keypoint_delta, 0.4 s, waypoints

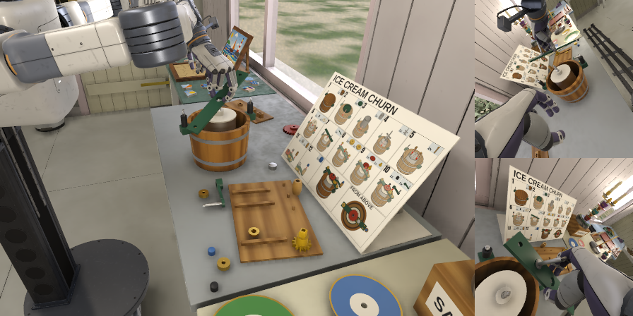R -47 322 837, -3 100 -3, 83 1 -56, 30, tips 15 24 124, 24 70 125, 6 68 125, -10 42 56, -22 42 51. L -146 330 1126, 0 100 0, -61 0 80, 35, tips 15 -22 125, 24 -72 126, 6 -71 125, -10 -40 66, -21 -39 60. Base. Camera 1341, 0 53 85, 100 0 0

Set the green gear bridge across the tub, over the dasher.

R494492569525500509475500503t504528491i498485496m499489496r500501500l500500500 L499499499504500497498500504t500500500i500500500r500500500l501500499 B500500500
